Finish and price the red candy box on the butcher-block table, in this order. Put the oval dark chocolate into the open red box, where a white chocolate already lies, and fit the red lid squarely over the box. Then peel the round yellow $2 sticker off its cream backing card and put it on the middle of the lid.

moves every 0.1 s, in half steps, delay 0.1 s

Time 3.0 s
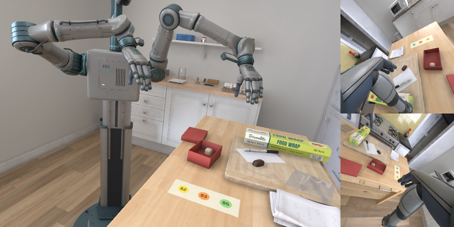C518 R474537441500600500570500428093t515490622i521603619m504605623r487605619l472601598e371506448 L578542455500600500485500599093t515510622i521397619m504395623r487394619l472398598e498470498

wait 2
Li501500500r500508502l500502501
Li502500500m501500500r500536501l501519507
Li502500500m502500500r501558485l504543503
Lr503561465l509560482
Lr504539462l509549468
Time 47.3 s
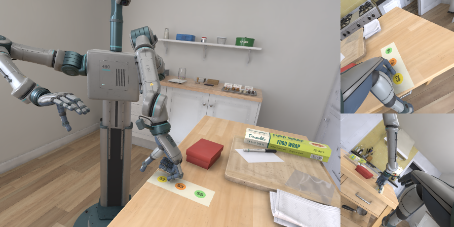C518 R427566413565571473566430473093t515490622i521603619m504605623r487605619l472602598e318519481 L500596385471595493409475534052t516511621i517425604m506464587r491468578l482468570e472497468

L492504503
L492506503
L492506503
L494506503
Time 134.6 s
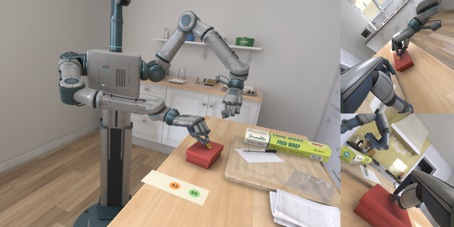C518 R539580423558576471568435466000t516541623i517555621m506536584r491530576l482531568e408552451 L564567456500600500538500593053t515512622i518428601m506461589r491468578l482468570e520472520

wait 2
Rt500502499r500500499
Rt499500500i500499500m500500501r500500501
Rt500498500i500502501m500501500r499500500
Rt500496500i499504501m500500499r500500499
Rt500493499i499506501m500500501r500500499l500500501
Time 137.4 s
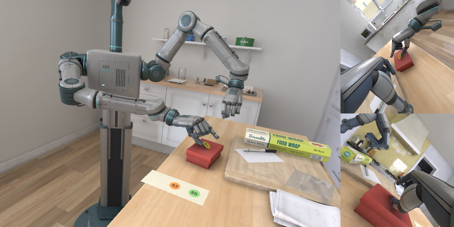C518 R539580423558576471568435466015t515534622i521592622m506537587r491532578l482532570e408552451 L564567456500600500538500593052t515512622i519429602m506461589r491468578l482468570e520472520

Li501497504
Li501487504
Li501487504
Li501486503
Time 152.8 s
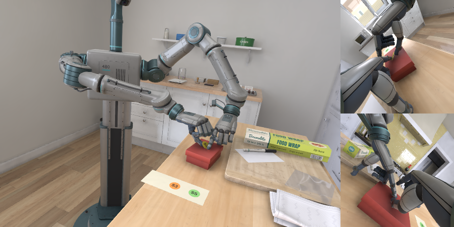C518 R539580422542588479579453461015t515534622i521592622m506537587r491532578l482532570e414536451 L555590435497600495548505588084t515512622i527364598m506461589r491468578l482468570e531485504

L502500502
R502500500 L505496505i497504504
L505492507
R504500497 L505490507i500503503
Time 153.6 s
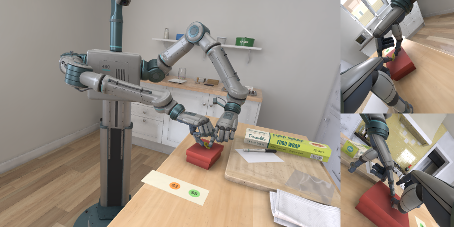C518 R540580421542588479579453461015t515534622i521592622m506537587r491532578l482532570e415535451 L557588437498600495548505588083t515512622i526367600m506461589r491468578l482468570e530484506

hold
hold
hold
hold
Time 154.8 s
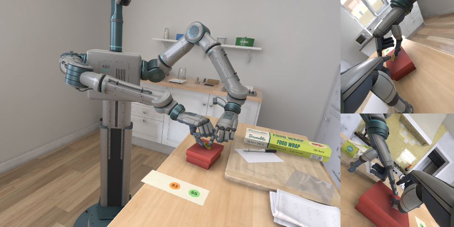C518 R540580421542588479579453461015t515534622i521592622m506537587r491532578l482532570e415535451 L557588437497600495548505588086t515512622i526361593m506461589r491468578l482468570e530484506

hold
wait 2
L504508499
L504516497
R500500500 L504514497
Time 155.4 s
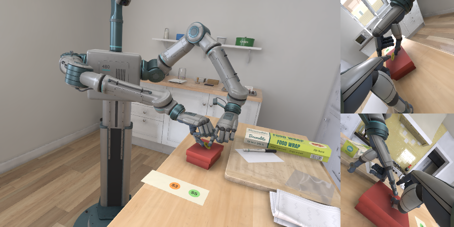C518 R540580421542588479579453461015t515534622i521592622m506537587r491532578l482532570e415535451 L557589437497600496548505588087t515512622i527360592m506461589r491468578l482468570e531484506

L502508498
L500506500
L498506500
Li500499499e497500494
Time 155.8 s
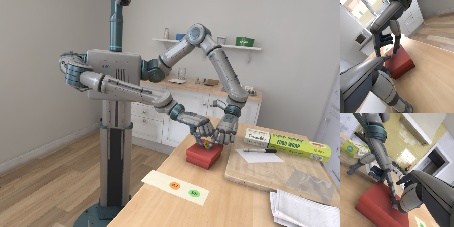C518 R540580421542588479579453461015t515534622i521592622m506537587r491532578l482532570e415535451 L557591437498600495547505588087t515512622i527360592m506461589r491468578l482468570e532486505

L500504500
hold
Li500500501
hold
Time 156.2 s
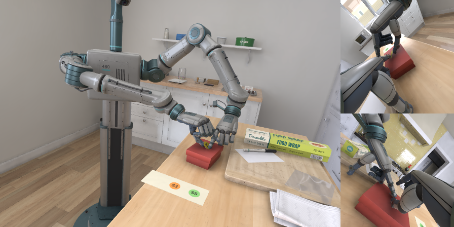C518 R540580421542588479579453461015t515534622i521592622m506537587r491532578l482532570e415535451 L557591437498600495548506588087t515512622i527359591m506461588r491468578l482468570e532486505

L500502500502500498500
L502492502504498489500
L503480504509498478500
L501476506510500474500
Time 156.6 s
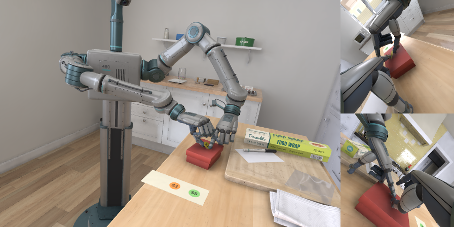C518 R540580421542588479579453461015t515534622i521592622m506537587r491532578l482532570e415535451 L558590437503600497547501588087t515512622i527359592m506461589r491468578l482468570e530484504

L499478504509500476500
L500488502506498485500
L502500500
L502508500
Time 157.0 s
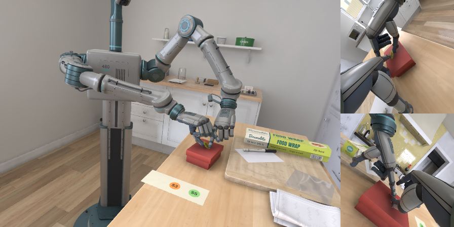C518 R540580421542588479579452461015t515534622i521592622m506537587r491532578l482532570e415535451 L558586438517598503546490588087t515512622i527359592m506461589r491468578l482468570e521478502

L500508500
hold
Li500498497
Li501496494
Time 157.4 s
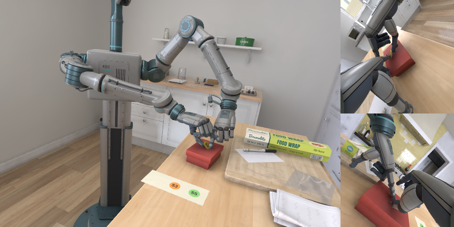C518 R540580421542588479579453461015t515534622i521592622m506537587r491532578l482532570e415535451 L558587438517598503546490588087t515512622i526359592m506461589r491468578l482468570e521479502

hold
Li501500500
Li500503504
hold
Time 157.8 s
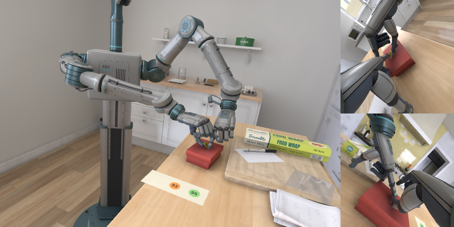C518 R540580421542588479579453461015t515534622i521592622m506537587r491532578l482532570e415535451 L558587438517598503546490588088t515512622i527356588m506461589r491468578l482468570e521479502

L500502500i499503504
L500504500i499503503
L500506500i499504505
L500506500i500505505
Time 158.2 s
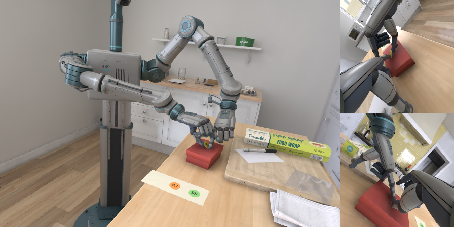C518 R540580421542588479579453461015t515534622i521592622m506537587r491532578l482532570e415535451 L558587438517599502546490588087t515512622i526359591m506461589r491468578l482468570e521479502

Li501505506
Li502505506
L502506502i503505506
Li504505506
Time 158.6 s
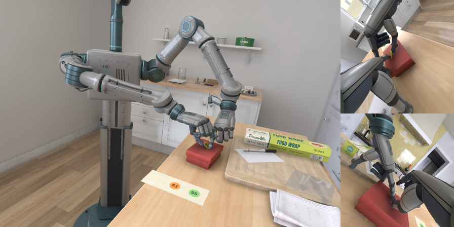C518 R540580421542588479579453461015t515534622i521592622m506537587r491532578l482532570e415535451 L558587438517599502546491588087t515512622i526360592m506461589r491468578l482468570e522479502

hold
hold
Li503502503
Li503499498
Li503496494
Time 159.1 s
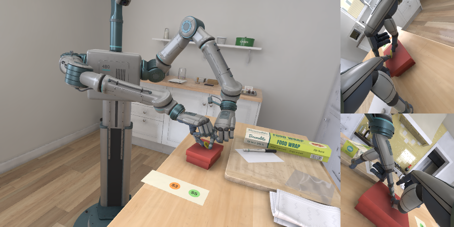C518 R540580421542588479579453461015t515534622i521592622m506537587r491532578l482532570e415535451 L558588438516599501545491589087t515512622i528360592m506461589r491468578l482468570e522479502

Li502496494
Li501496494
L498502498i499497495
L500502498i498499499
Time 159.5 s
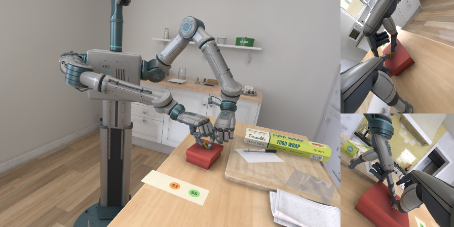C518 R540580421542588479579453461016t515534622i521592622m506537587r491532578l482532570e415535451 L558588438517599502545490589089t515512622i529356587m506461589r491468578l482468570e522479502

L500504500i498503505
Li499505508
Li500506508
L502504500i500507509
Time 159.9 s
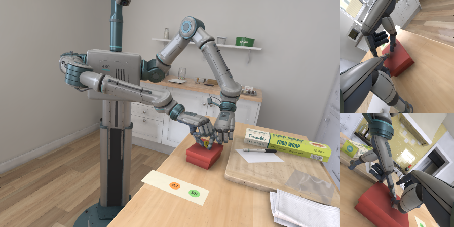C518 R540580421542588479579453461016t515534622i521592622m506537587r491532578l482532570e415535451 L558589438517599502546490588089t515512622i527355586m506461589r491468578l482468570e522479501

L502506502i501508510
Li501511513
Li501511513
Li501511513
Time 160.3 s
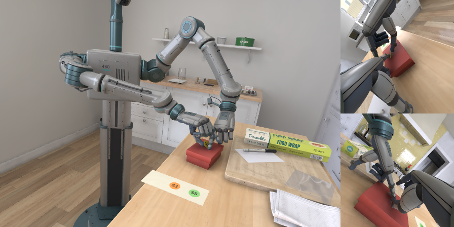C518 R540580421542588479579452461016t515534622i521592622m506537587r491532578l482532570e415535451 L558588438517599501546491588088t515512622i527357589m506461589r491468578l482468570e523480502

L504506501i501512513
L506502501i501510511
L511500508i501506507
L519496517i500503504
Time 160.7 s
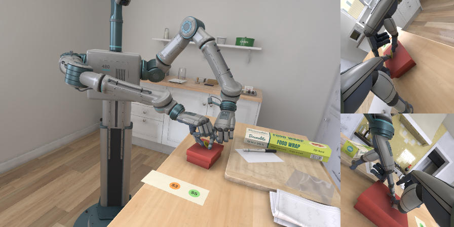C518 R540580421542588479579452461016t515534622i521592622m506537587r491532578l482532570e415535451 L558588437516599501546492588087t515512622i528360592m506461589r491468578l482468570e523480502

R502500500 L520494523i499501500
R502496500 L515490522i498497495
R504492499 L508490515i498496494
R504490497 L503494506i499496494
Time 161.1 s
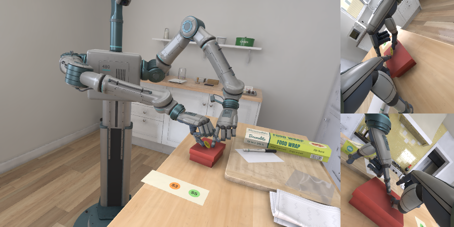C518 R540580421542588479579453461016t515534622i521592622m506537587r491532578l482532570e415535451 L561586441517599502546490588086t515512622i527361594m506461589r491468578l482468570e523479504

R502492498 Li500501501
R502494498
R504496497
hold
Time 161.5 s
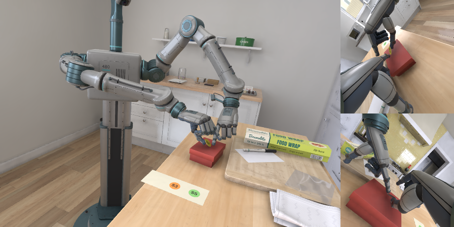C518 R541578421542588479579453461016t515534622i521592622m506537587r491532578l482532570e416534452 L562585442517598503546490588088t515512622i526358590m506461589r491468578l482468570e522478504

hold
hold
R504490497497500496500 L505494509
R512480496497498490500 L509490517
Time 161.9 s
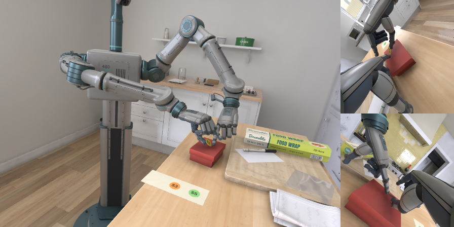C518 R541577420543588478579452461016t515534622i521592622m506537587r491532578l482532570e416534452 L562585442517598503546490588087t515512622i526359591m506461589r491468578l482468570e522478504

R521472495494498485500 L509486521
R530466496491498479500 L511484523
R536464495488498475500 L512484525
R538468494489500477500 L511486523
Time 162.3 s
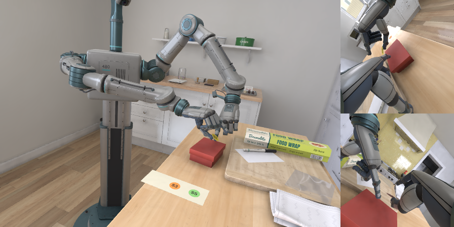C518 R547570419554580474573440466016t515534622i521592622m506537587r491532578l482532570e417537453 L564582447517598503546490588087t515512622i526359592m506461589r491468578l482468570e522476508

R534474495491500481500 L511488519
R526480498494498485500 L508490515
R514490498 L503494510
hold
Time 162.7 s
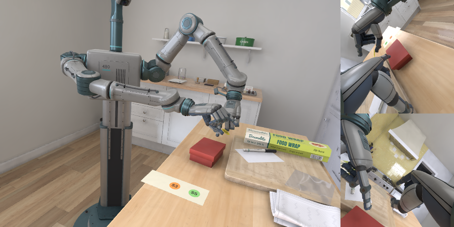C518 R554565418563572471565430470016t515534622i521592622m506537587r491532578l482532570e422544457 L567579451517598503546490588087t515512622i526359592m506461589r491468578l482468570e522475511

R500498500500500498500
hold
hold
Rt499493500
